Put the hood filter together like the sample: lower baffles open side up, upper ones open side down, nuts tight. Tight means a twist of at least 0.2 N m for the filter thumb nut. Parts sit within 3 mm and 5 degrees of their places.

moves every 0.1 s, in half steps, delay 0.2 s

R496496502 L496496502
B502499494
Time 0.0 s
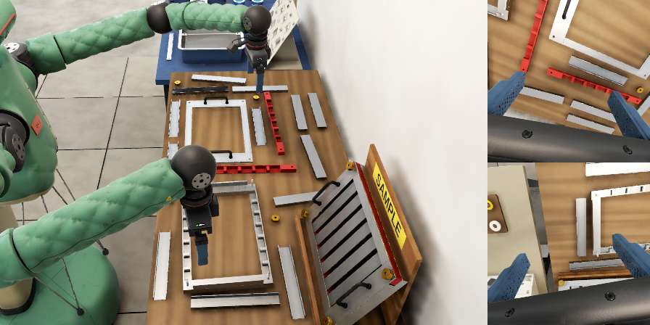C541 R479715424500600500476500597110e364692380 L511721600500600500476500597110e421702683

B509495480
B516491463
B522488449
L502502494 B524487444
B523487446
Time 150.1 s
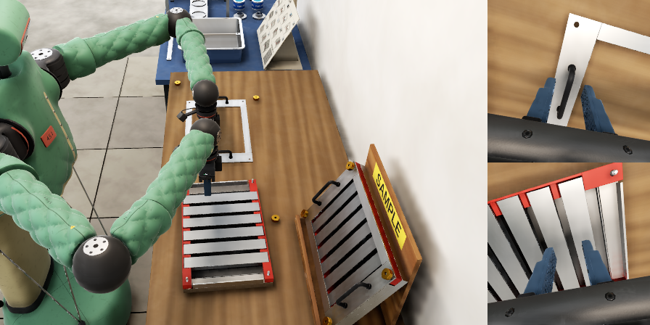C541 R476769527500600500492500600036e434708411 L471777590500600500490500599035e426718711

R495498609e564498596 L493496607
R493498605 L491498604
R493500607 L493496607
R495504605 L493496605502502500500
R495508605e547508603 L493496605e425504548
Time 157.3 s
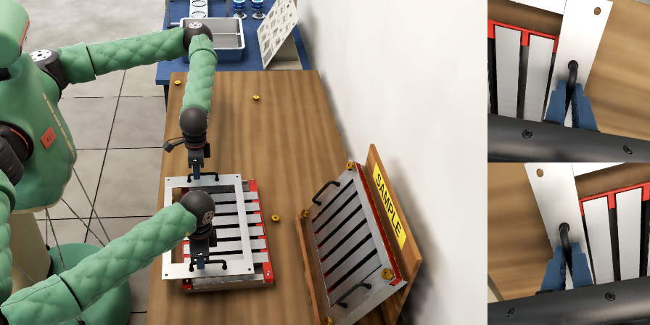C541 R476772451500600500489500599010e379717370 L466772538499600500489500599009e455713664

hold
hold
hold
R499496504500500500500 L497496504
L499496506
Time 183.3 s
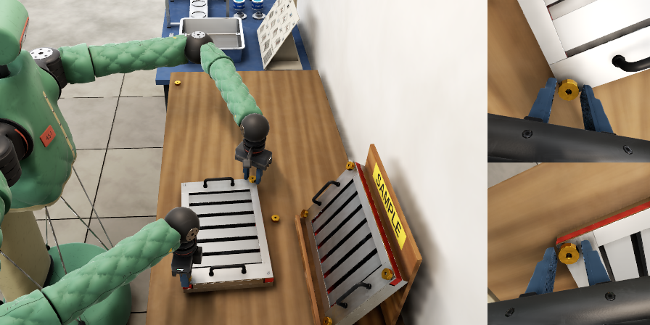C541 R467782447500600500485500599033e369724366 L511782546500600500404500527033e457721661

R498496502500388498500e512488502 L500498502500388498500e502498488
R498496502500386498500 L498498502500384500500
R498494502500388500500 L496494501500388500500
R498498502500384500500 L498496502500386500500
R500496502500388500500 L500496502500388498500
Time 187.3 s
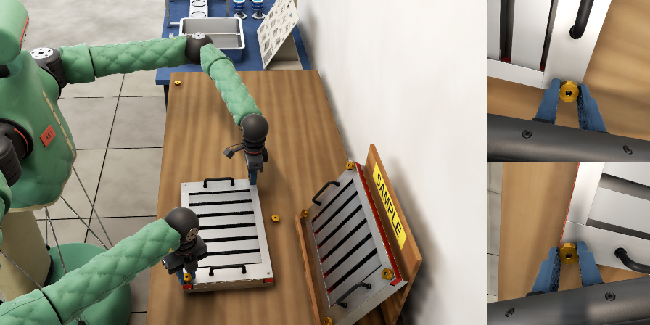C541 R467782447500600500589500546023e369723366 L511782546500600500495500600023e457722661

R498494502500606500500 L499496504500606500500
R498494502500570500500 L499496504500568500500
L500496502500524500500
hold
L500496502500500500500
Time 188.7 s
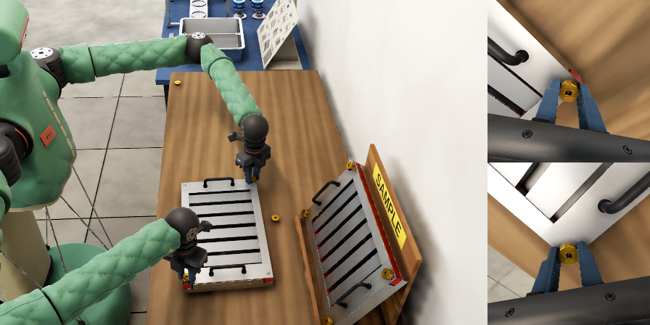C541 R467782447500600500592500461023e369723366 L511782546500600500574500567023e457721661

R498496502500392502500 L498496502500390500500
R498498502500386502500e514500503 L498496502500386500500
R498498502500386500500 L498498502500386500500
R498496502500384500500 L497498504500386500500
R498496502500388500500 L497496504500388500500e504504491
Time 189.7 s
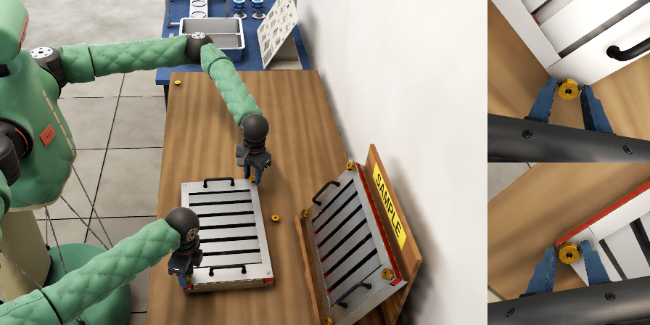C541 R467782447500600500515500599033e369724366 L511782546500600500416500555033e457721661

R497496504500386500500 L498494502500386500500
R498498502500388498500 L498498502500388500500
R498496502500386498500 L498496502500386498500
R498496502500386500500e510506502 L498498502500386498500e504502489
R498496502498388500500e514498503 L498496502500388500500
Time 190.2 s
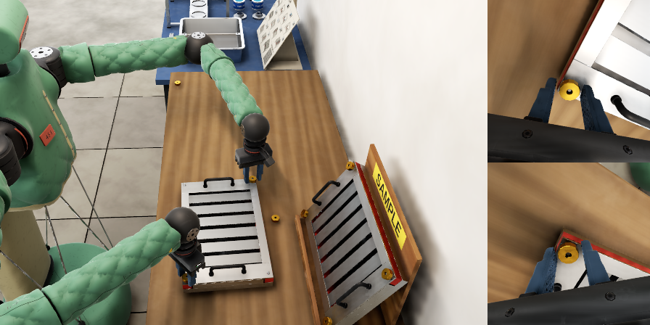C541 R467782447500600500423500563033e369723366 L511782546499600500410500456033e457721661

R498496502498386500500 L497496504500386500500
R497496504500386500500 L498496502500386500500
R497498504500386500500 L498496502500386500500
R498496502500386500500e512500502 L498498502500386500500
R498496502500384500500 L498498502500384500500
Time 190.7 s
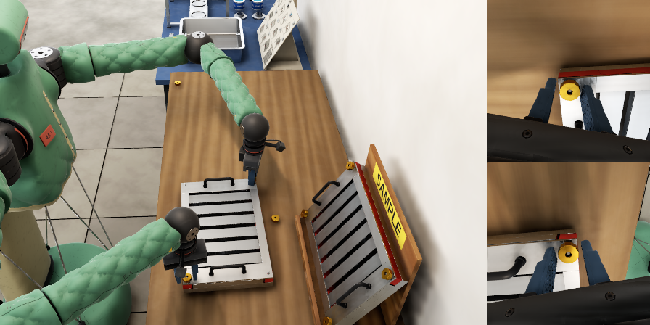C541 R467782447500600500410500456033e369724366 L511782546500600500503500400033e457721661

R500494502500386498500 L498496502500386500500e505502487
R498496502500388498500 L498496502500388500500
R498496502500386500500 L498496502500386498500
R498498502500396500482 L498498502500396500482
R500496502500442500500 L500496502500442500500
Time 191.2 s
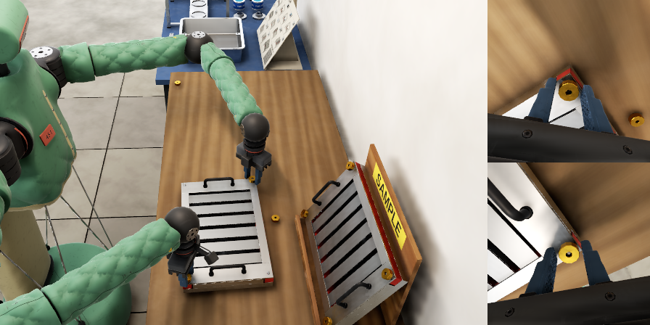C541 R467782447500600500484500401033e369723366 L511782546500600500583500444033e457720661

R498496502500494500500 L500498502500494500500
R498496502500552500500 L498498502500552500500
R498496502500594500500e512498502 L498498502500594500500e504502489
R498496502500610500500 L498498502500610500500
R498496502500614500500 L497498504500616500500
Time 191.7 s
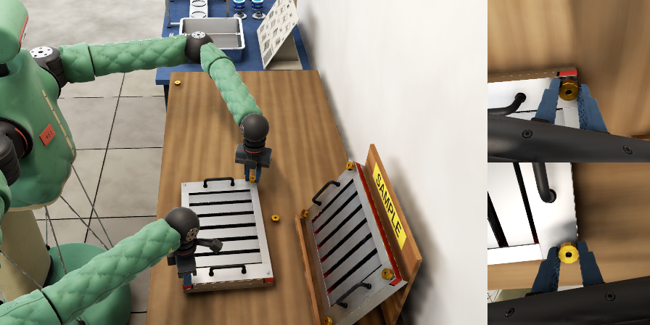C541 R467782447500600500506500400025e369723366 L511782546500600500593500464024e457720661

R498496502500614500500 L497498504500614500500
R498496502500616500500e512500502 L497498504500614500500
R498496502500616500500 L497498504500614500500
R498496502500612500500 L497498504500614500500
R498496502500614500500 L497498504500616500500
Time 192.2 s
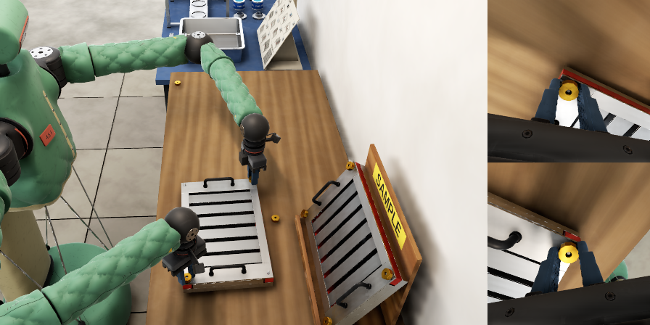C541 R467782447500600500422500437025e369723366 L511782546500600500525500403024e457721661

R498496502500616500500e512500502 L497498504500616500500e504504491
R498496502500616500500 L497496504500614500500
R498496502500614500500 L497496504500614500500
R498496502500614500500e512500502 L497496504500614500500
R498496502500614500500 L497496504500614500500
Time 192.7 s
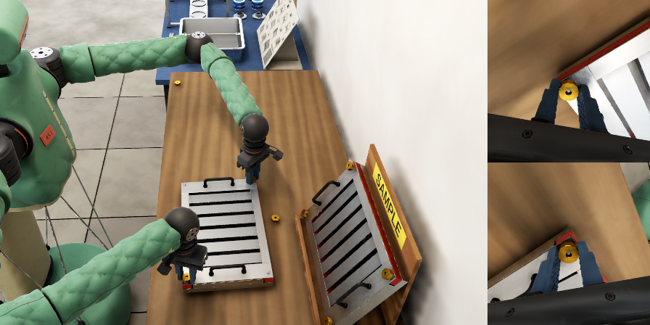C541 R467782447500600500410500545025e369724366 L511782546500600500422500437024e457721661

R498496502500614500500 L497496504500614500500
R498496502500614500500 L499496504500614500500
R496496501500614500500e512500502 L499496504500614500500
R498496502500616500500 L499496504500616500500
R498496502500612500500 L499496504500612500500e504504489
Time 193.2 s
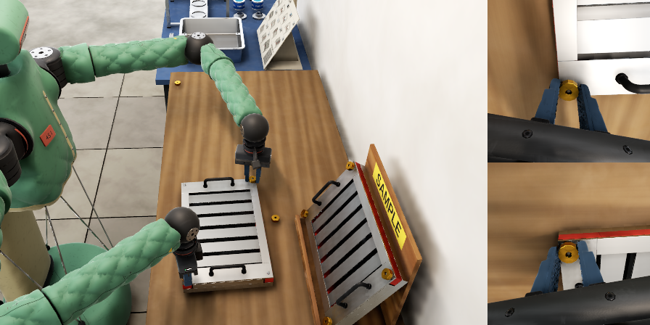C541 R467782447500600500494500600025e369723366 L511782546500600500407500536024e457722661

R498496502500612500500 L499496504500612500500
R498496502500614500500 L499496504500614500500
R498496502500614500500 L499496504500614500500
R498496502500612500500e510500502 L499496504500612500500
R497496504500616500500 L499496504500614500500
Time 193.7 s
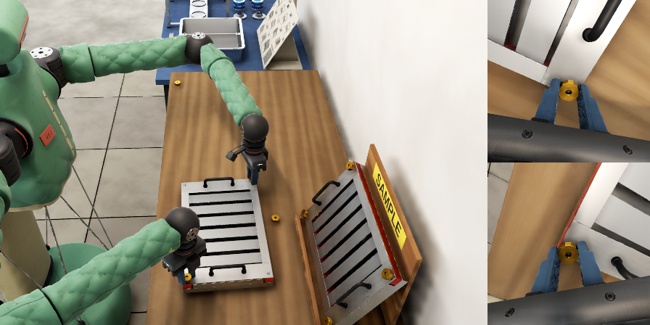C541 R467782447500600500577500564025e369724366 L511782546500600500474500597024e457722661

R497496504500614500500 L499496504500612500500
R498496502500606500500 L499496504500606500500
R498494502500568500500 L500496502500570500500
hold
R498494502500504500500
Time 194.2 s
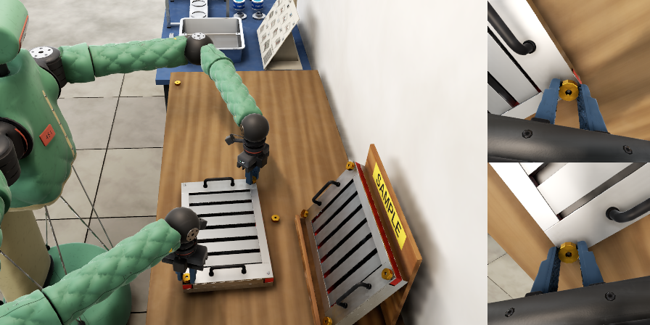C541 R467782447500600500595500468025e369724366 L511782546500600500568500573024e457722661

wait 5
R497492504
hold
hold
R498496502 L498496502500500500500
hold
hold
hold
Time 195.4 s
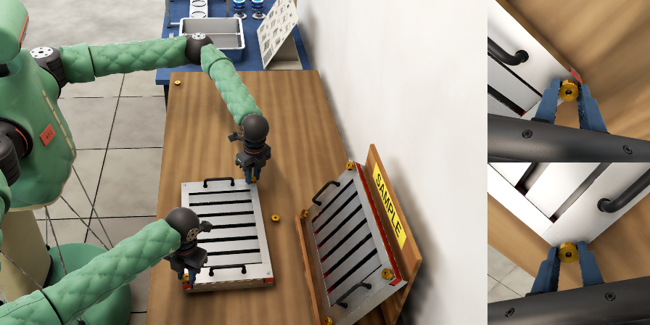C541 R467782447500600500590500457025e369724366 L511782546500600500577500564024e457722661

R498494502500492500515 L498496502500492500515
R497492504500478500509 L500496502500478500509
R497492504500446500500 L499496504498446500500
R498496502500414500500 L498496502498412500500
R498498502500398500500 L498498502500396500500
R498496502500396500500 L498496502502396500500
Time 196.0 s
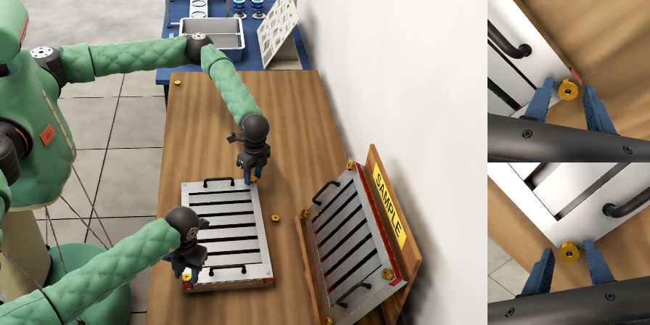C541 R467782447500600500597500475034e369724366 L511782546500600500563500577034e457722661

R498496502500394500500e510498502 L498496502500396500500
R498496502500396500500 L498496502500396498500
R498496502500394500500 L497498504500394498500
R498498502500394500500 L498498502500394500500
R500496502500394500500 L500496502498394500500e504500489
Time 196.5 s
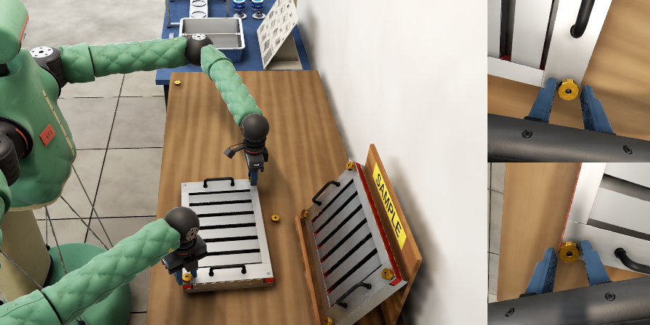C541 R467782447500600500570500572034e369724366 L511782546500600500464500593033e457723661

R500496502500396500500e512498502 L500496502500396500500
R498496502500396500500 L498496502500396500500
R498494502500394500500 L496498501500394500500
R497498504500394500500 L498498502500394500500
R498496502500394500500 L500496502500394500500
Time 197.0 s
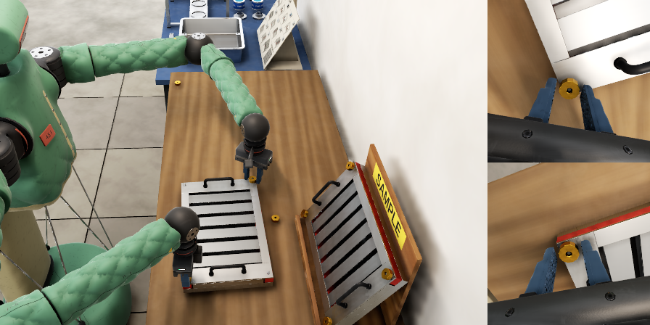C541 R467782447500600500481500598034e369724366 L511782546500600500403500524033e457722661

R498496502500396500500e512496502 L498496502500396498500
R498496502500396498500 L498496502500396498500
R498496502500396498500 L498496502500396500500
R498498502498396500500 L498498502500396500500
R500496502498396500500 L498498502500396500500
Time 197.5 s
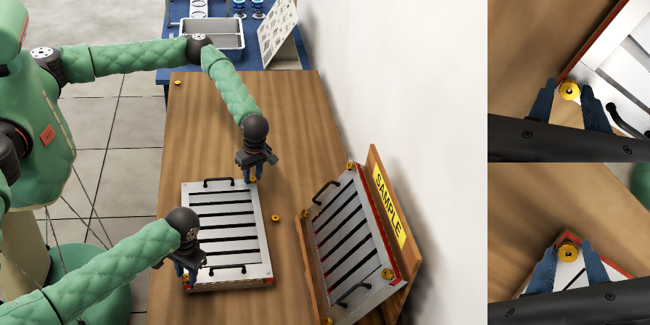C541 R467782447500600500412500547034e369724366 L511782546500600500420500440033e457723661

R500496502500394500500e512498502 L498498502500394500500
R498496502500396500500 L498496502500396500500
R498496502500394500500 L498496502500394498500
R498498502500396500500 L497496504500396498500
R498496502500402500481 L498498502500402500482e505500487
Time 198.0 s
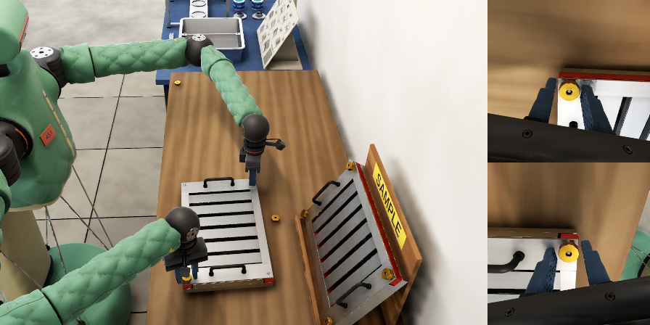C541 R467782447500600500415500447034e369724366 L511782546500600500513500401033e457724661

R498496502500444500500 L498498502500444500500
R498496502500496498500 L498496502500496500500
R498496502500552498500 L498496502500552500500
R498496502500592500500e513500505 L499496504500592500500
R498496502500610500500 L499496504500608500500
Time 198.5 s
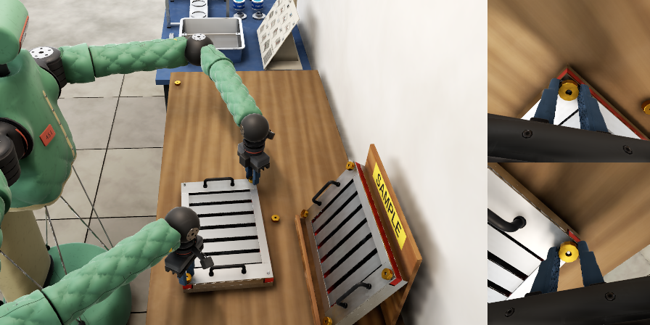C541 R467782447500600500448500415025e369724366 L511782546500600500555500416024e457723661

R498496502500612500500 L499496504500610500500
R498496502500614500500e513502505 L499496504500614500500
R498496502500612500500 L499496504500614500500
R496496501500610500500 L499496504500612500500
R496496501500612500500 L499496504500614500500
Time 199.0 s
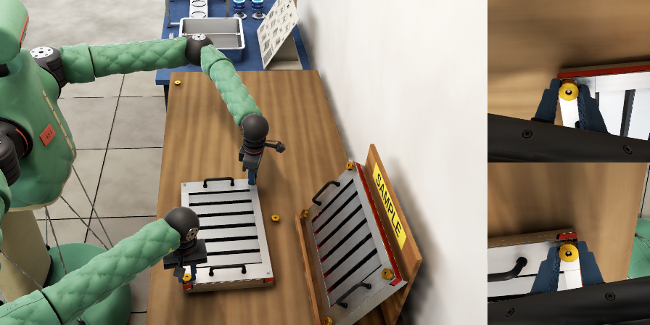C541 R467782447500600500400500497025e369724366 L511782546500600500460500408024e457723661

R496496501500614500500e510498502 L499496504500614500500
R496496501500612500500 L499496504500612500500
R496496501500610500500 L499496504500610500500
R496496501500612502500 L499496504500614500500
R496496501500610502500 L499496504500612500500
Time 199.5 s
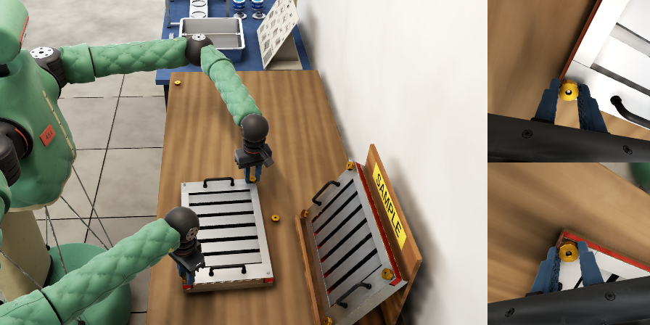C541 R467782447500600500437500578025e369724366 L511782546500600500403500476024e457723661

R495496503500610500500e511498504 L499496504500610500500e507498487
R495496503500612500500 L499496504500612500500
R495496503500608500500 L499496504500610500500
R495496503500592500500 L501494504500594500500
R495496503502572500500 L501494504500572500500
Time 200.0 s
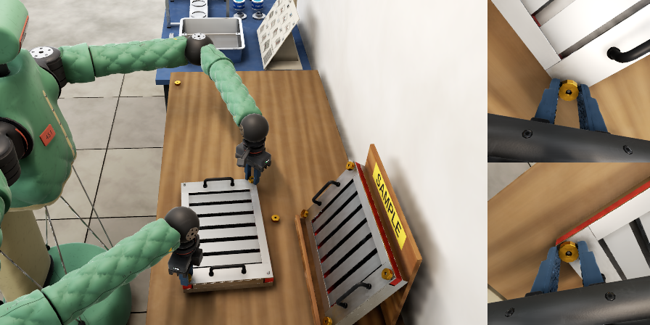C541 R467782447500600500534500594025e369724366 L511782546500600500429500571024e457722661

R495496503502564500500 L501494504500564500500
R498496502500556500500 L499494504500558498500
R498496502500538500500 L499494504500538498500
Re510496502
L499494504500504500500
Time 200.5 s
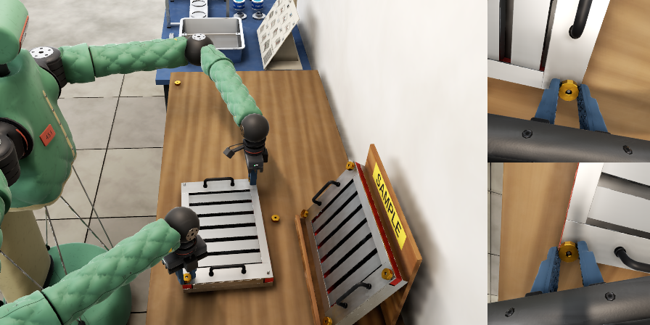C541 R467782447500600500588500548025e369725366 L511782546500600500494500600024e457723661

hold
hold
R498496502500516500500
R498496502500530500500 L499494504500502500500
R498496502500538500500 L499494504500512500500
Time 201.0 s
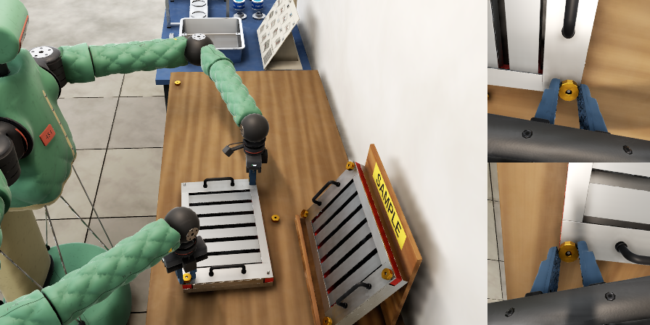C541 R467782447500600500589500545025e369724366 L511782546500600500497500600024e457723661

R498496502500536500500 L499494504500522500500
R498496502500522500500 L499494504500518500500
hold
R498496502500504500500
hold
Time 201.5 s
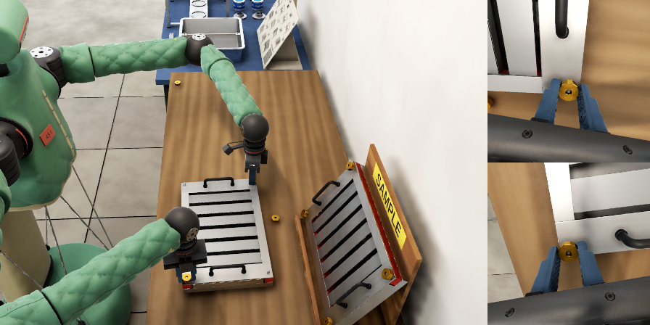C541 R467782447500600500598500522025e369724366 L511782546499600500506500600024e457723661

hold
hold
hold
L499494504500518498500
L499494504500532498500
L499494504500526500500
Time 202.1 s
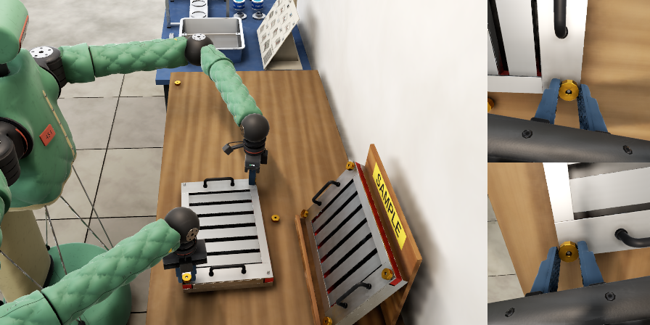C541 R467782447500600500598500521025e369724366 L511782546500600500508500600025e457723661

hold
hold
L499496504500514500500
L499496504500526500500
L497496504500520500500
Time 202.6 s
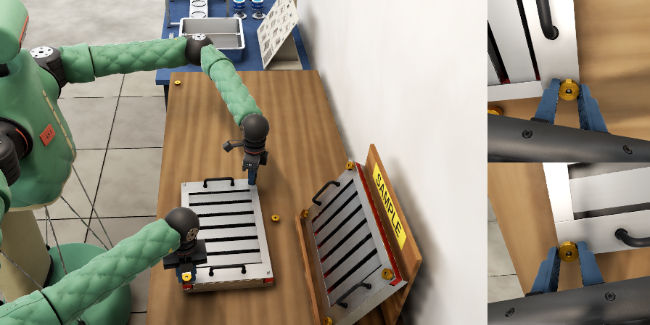C541 R467782447500600500598500521025e369724366 L511782546500600500523500597025e457723661

hold
hold
L497496504500522498500
L497496504500542498500
L499496504500532500500
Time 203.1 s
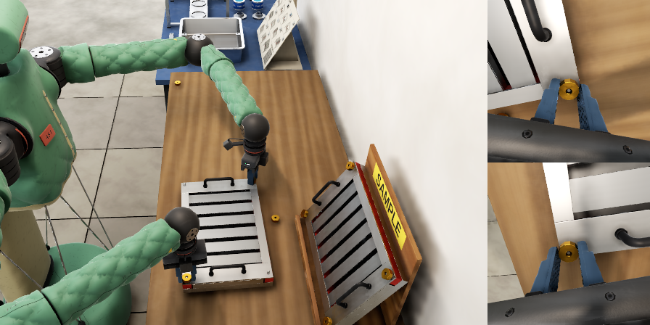C541 R467782447500600500598500521025e369724366 L511782546500600500539500592025e457723661

L499496504502512500500
hold
hold
L499496504500490500514
L499496504500478500509
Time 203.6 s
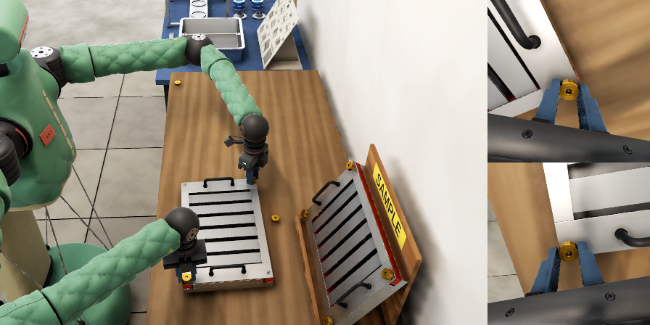C541 R467782447500600500598500520025e369724366 L511782546500600500552500585023e457723661

L499496504500448500500
L498496502500418500500
L498496502500404500500e505500487
L498496502500408500500
L498496502500442500500
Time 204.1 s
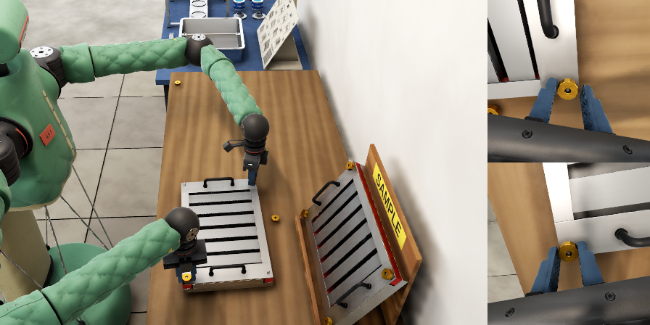C541 R467782447500600500598500520025e369724366 L511782546500600500511500599032e457723661

hold
L498496502500496500500
L498496502500500498482
hold
hold
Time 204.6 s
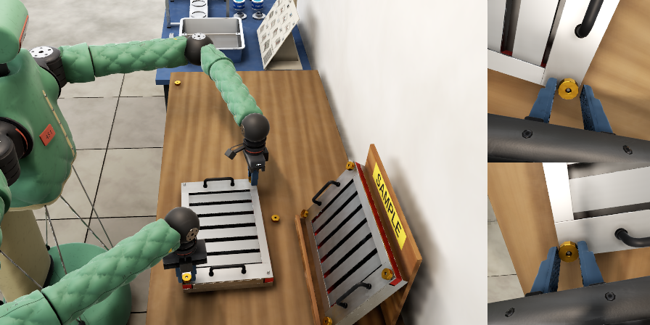C541 R467782447500600500598500520025e369724366 L511782546500600500476500597032e457722661

hold
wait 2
L497498504500504500500
L497498504500520500500
L497498504500538500500
L498498502500550500500
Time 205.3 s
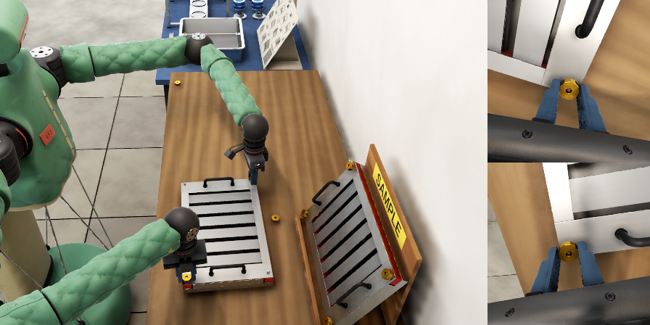C541 R467782447500600500598500520025e369724366 L511782546500600500477500597023e457722661

L497498504500550500500
L497498504500532500500
hold
hold
L498496502500500500500
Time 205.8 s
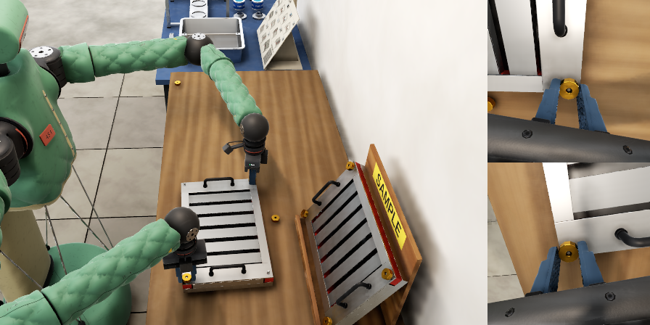C541 R467782447500600500598500520025e369724366 L511782546500600500509500600023e457723661

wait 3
R498496502500500500514 L498496502500500500515
R497496504500500500509 L498496502500500500511
hold
hold
R498496502498498500500
R498496502498468500500 L497482505500502500500
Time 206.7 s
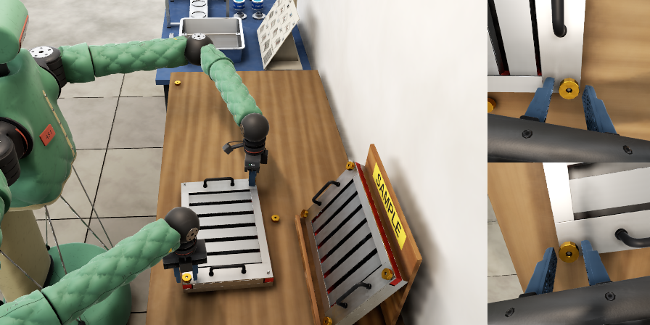C541 R467782447500600500598500521034e369724366 L511782546500600500510500600034e457722661

R498496502500432500500 L494462511
R498496502500410500500 L480462539500490500500
R498496502500404500500 L461478572500474500506
R497496504500402500500 L450492596500464500500
R499496504500402500500e512496502 L449496604500460502500
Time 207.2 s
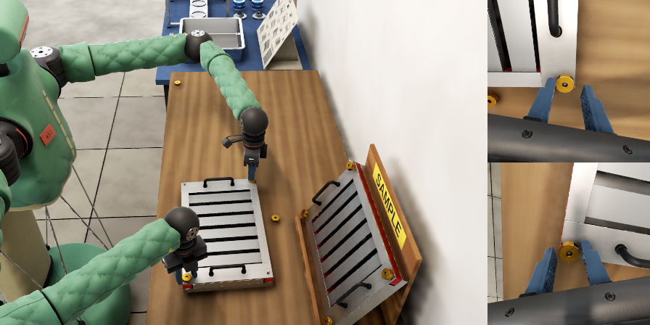C541 R467782447500600500582500558034e369725366 L510777549500600500508500600034e456720665

R500496502500406500500 L449498602500460502500
R500494500500406500500 L447498604500460502500
R498480500500434500500 L445498601500460500500e444500587
R499460504500470500506 L448498600502460500500
R517446520500474500500 L447496602502462502500
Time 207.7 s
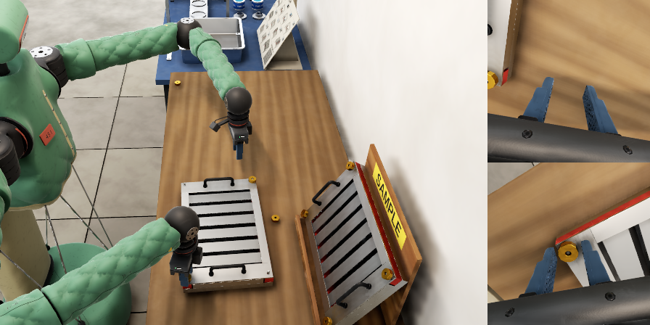C541 R467781447500600500500500600034e369724366 L495776578500600499470501595040e440720695

R537444540500458500500 L447498604500460502500
R550460555498444500500e589490532 L449500602500460500500
R557476562498436500500 L449500604500460500500
R557490560500434500500 L449496600500462502500
R555496560500432500500 L447498602500462502500e418504565
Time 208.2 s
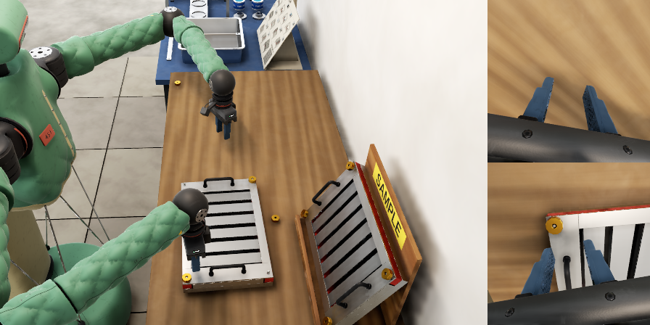C541 R473770454500600500468500595040e380722370 L483776602500600500440500580040e424720714

R557496562500432498500 L445496601500460500500e412500564
R557496564500432498500 L445496601500460500500e406498561
R555498562500434500500 L448498600500462500500
R555498560500434500500e579504552 L450498600502462500500
R557496560500434498500e579494556 L450496600502462502500
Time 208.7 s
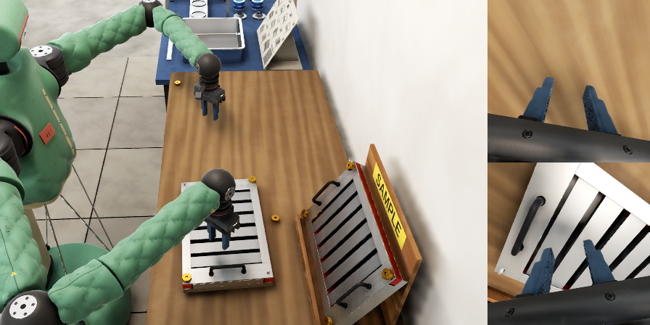C541 R489769470500600500419500558040e400722380 L470776629500600500415501553040e399720734

R557498560500434498500 L448498600500460502500
R557500560500432498500 L447498602500460500500
R557500560500432498500 L447496602500460500500
R556502558500432498500 L448498598500462500500
R556506558500434500500e568504569 L448498598502462500500
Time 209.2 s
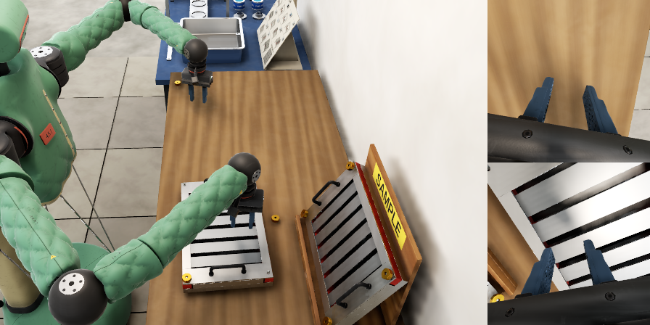C541 R505770487499600500400499500040e419722394 L456776656500600500402500520040e369721747

R556510556500434500500e566502570 L448496598502460500500
R556512556500434498500e561508571 L448496596500460500500
R554520556500436498500e557514571 L450498596500462500500
R552528555500438498500e555514572 L450498598502462500500
R539540540500452498500e542522557 L448506596502462500500
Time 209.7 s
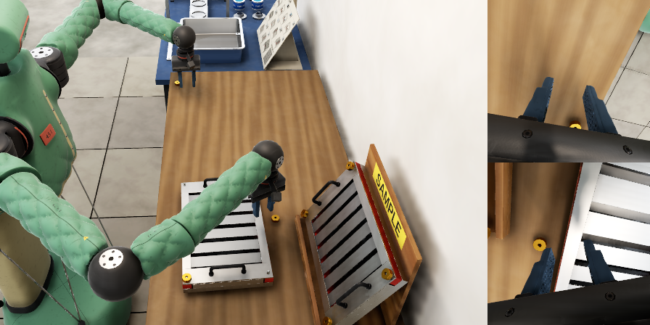C541 R522772505499600500422499437040e437723413 L442776685500600499402500480040e332722753

R522536521500472498500 L452508588500464500500
R509526506500486498500 L460518568500472500500
R502508500 L475522542502482500500
L488516520502492500500
hold
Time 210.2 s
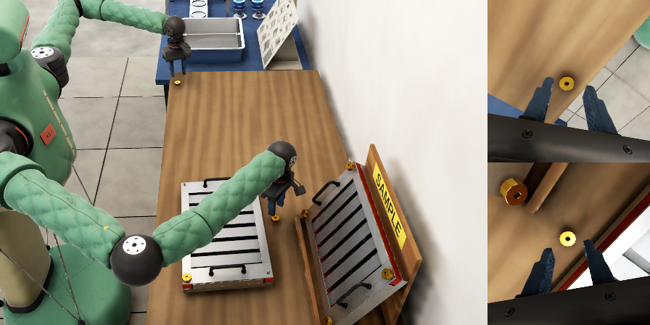C541 R529781512500600499445499417040e442727420 L431779706500600499412500453040e312723752

L498498498500500500500
L498496498
R496496497
hold
L499496496
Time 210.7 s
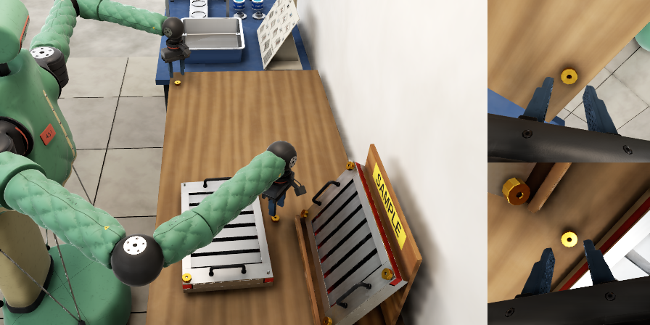C541 R530781513500600500445500416040e443727420 L429782709500600500414500450040e310722752

R497500493 L499496494
hold
hold
hold
R498510500 L498508498
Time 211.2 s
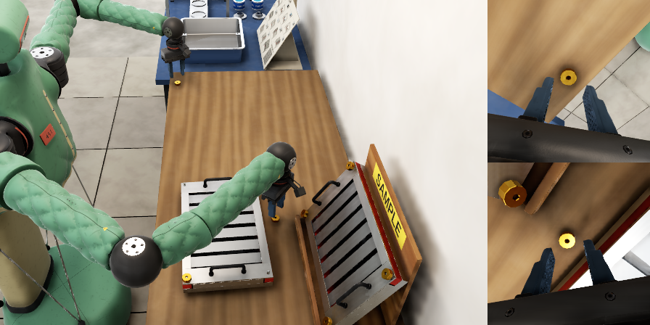C541 R529781512500600500445500417040e442727419 L430781709500600500414500450040e310722752

R498524500 L498524498
R498538498 L498536500
R498540498 L498540500
R498538498 L496536497
R498526498 L498526498
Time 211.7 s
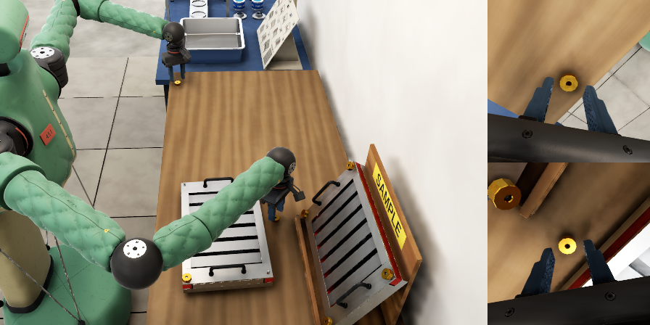C541 R530789512500600500445500417040e442731420 L430789709500600500414500450040e311722752

L498510498
R496502499
hold
R498498498502500500475 L498496500500500500475
hold
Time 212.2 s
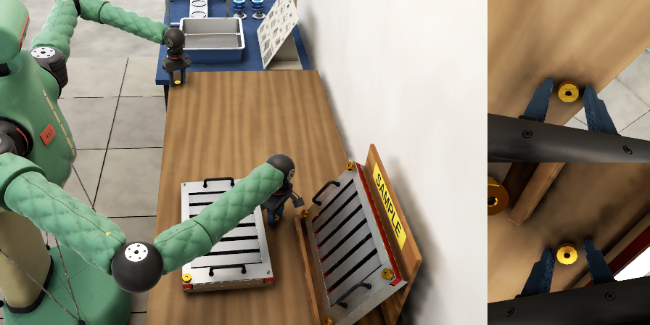C541 R529792512500600500445500417040e442733420 L430793709500600500414500450040e311722752

hold
hold
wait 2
R498494500 L496494497
R496480497 L498478491500498500500
R496462491500498500500 L500460482500494500500
